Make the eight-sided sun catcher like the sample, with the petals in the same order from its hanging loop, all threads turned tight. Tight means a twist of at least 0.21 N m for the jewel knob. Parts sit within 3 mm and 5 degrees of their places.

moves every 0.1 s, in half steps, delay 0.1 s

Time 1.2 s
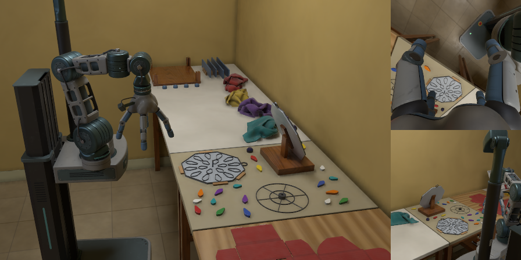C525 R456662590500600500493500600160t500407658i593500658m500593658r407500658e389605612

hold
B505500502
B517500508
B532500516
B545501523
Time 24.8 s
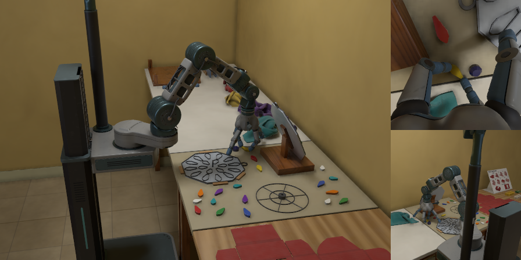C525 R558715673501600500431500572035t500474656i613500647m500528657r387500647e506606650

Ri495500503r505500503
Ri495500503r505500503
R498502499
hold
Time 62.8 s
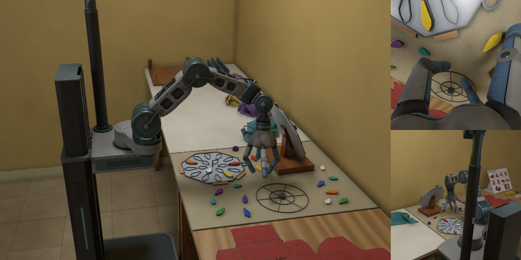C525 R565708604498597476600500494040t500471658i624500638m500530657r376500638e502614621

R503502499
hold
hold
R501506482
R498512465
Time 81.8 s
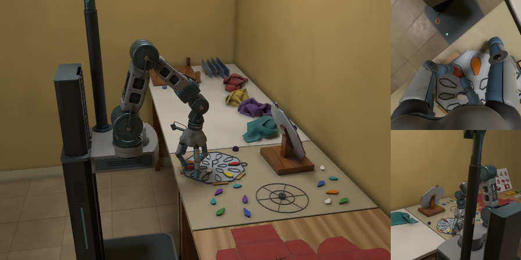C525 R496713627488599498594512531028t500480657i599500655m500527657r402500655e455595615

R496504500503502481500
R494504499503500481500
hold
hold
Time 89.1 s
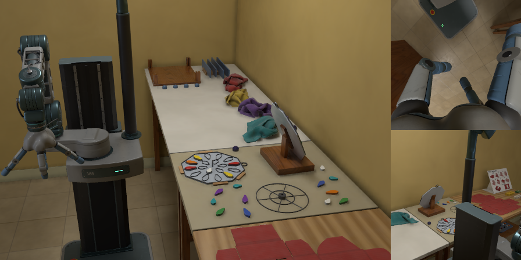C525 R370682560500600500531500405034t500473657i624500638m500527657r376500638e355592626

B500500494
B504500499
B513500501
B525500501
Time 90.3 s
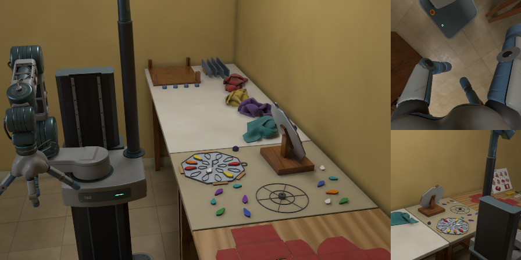C525 R381682509500600500530500405034t500473657i624500638m500527657r376500638e365592578

B562500500
B557500500
B550500501
B542500500
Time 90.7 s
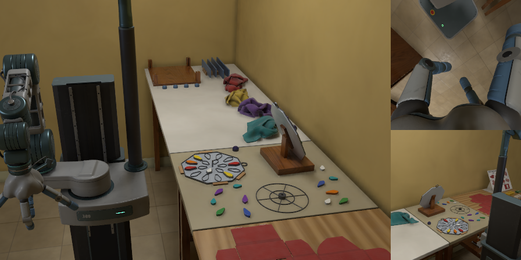C525 R385682487500600500530500405034t500473657i624500638m500527657r376500638e370592553

B533500500
B522500500
B511500500
B503500502
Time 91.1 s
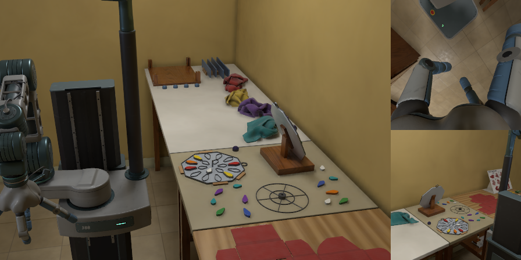C525 R387682477500600501530501405034t500473657i624500638m500527657r376500638e372592543

B500500507
B499500514
B500500522
B500500529
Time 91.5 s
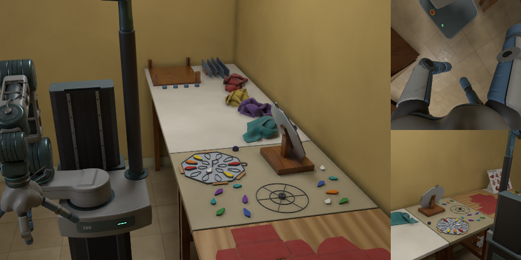C525 R391682476500600500535500406034t500473657i624500638m500527657r376500638e372592542

B500500535
B500500541
B500500547
R503500499 B500500553
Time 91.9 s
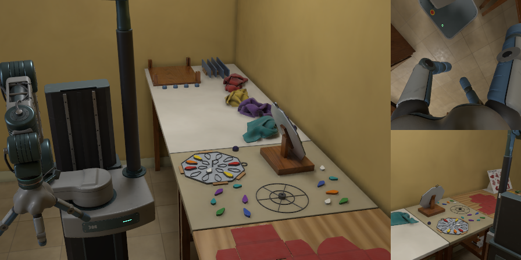C525 R401682475500600500545500411034t500473657i624500638m500527657r376500638e375592537

B500500558
B500500563
B500500567
B500500571
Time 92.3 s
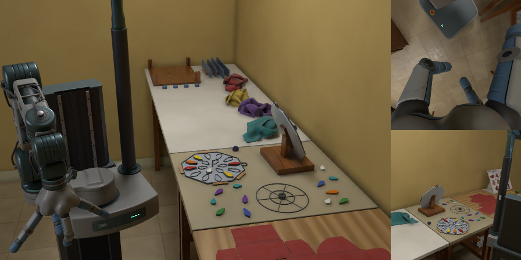C525 R417682474500600500561500421034t500473657i624500638m500527657r376500638e380592531

B500500575
B500500578
B500500580
B500500582
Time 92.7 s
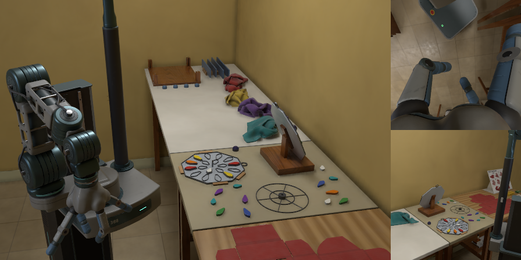C525 R437682478500600500578500437034t500473657i624500638m500527657r376500638e388592525

B500500584
B500500585
B500500585
B500500584
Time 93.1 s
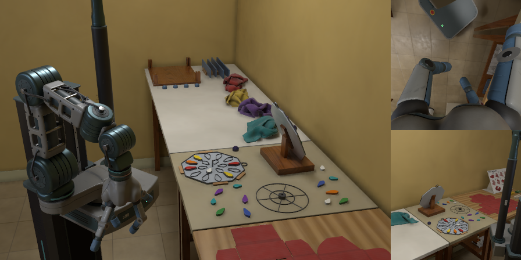C525 R457682488500600500591500459034t500473657i624500638m500527657r376500638e397592520

B500500583
B500500581
B500500579
B500500576
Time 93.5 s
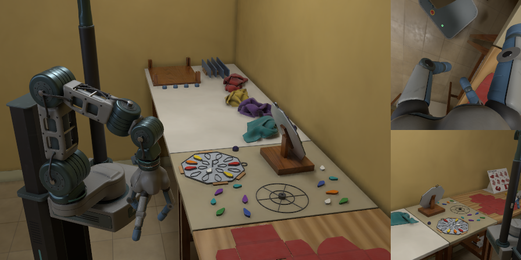C525 R475682504500600500599500486034t500473657i624500638m500527657r376500638e408592518

B500500573
B500500569
B500500564
B500500559
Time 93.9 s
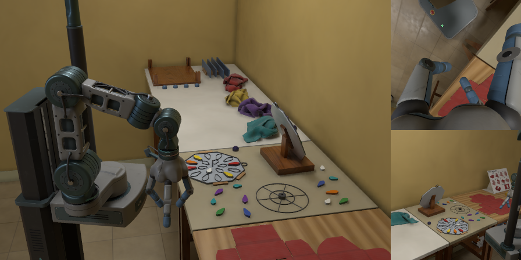C525 R484682516500600500600500504034t500473657i624500638m500527657r376500638e417592519

B500500554
B500500548
B500500542
B500500536
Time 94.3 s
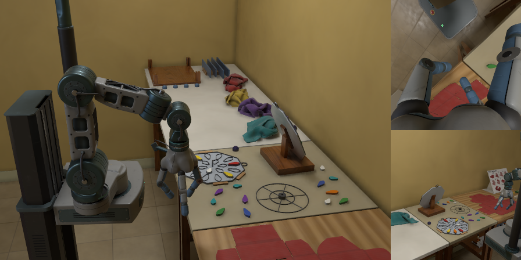C525 R490682529500600500598500520034t500473657i624500638m500527657r376500638e423592520

B500500529
B500500523
R499500497 B500500516
B500500509
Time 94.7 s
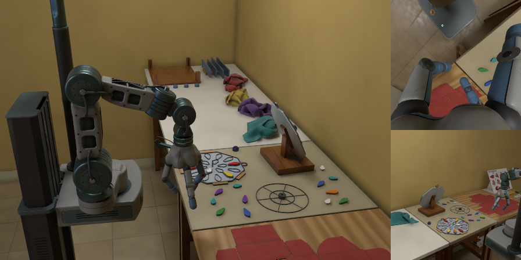C525 R492682534500600500596500526034t500473657i624500638m500527657r376500638e426592521

hold
hold
B500500500
B507500502
B522500505
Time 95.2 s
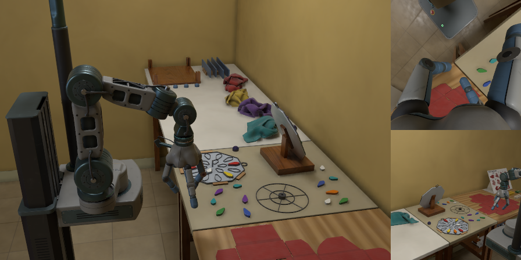C525 R493682534500600500596500527034t500473657i624500638m500527657r376500638e427592522

B537500509
B545500511
B545501512
B536500510
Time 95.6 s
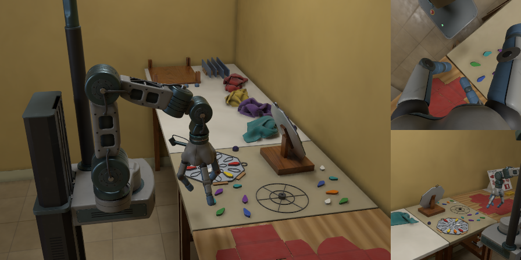C525 R512682540500600500595500530034t500473657i624500638m500527657r376500638e445592525

B521500504
hold
hold
hold
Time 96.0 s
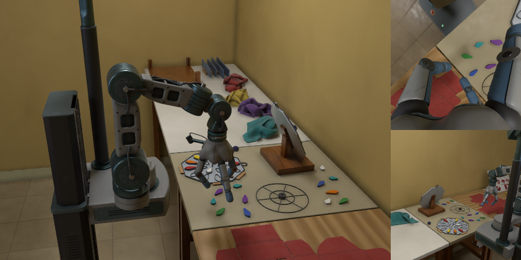C525 R517682542500600500595500530034t500473657i624500638m500527657r376500638e451592526

hold
hold
hold
hold
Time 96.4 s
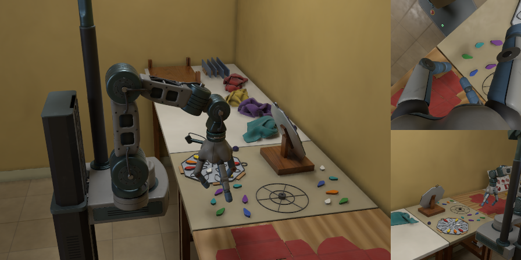C525 R517682542500600500595500530034t500473657i624500638m500527657r376500638e451592526

hold
R506520510500482500500t500493500m500507500
R512542520500462500500
R519564533500442500500
